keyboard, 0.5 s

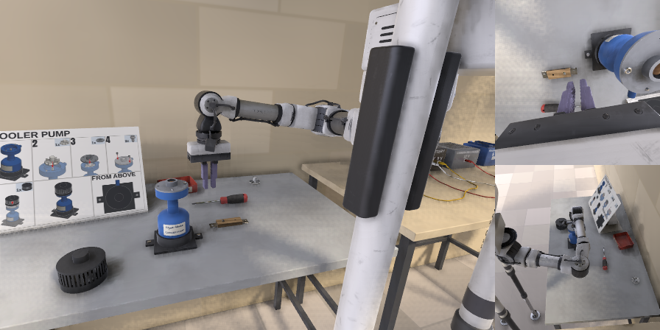R -99 289 717, 0 100 -1, -92 0 -40, 12. Base. Camera 441, 1 31 95, 100 -4 0

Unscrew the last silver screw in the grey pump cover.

> a46 r45 s40 e43
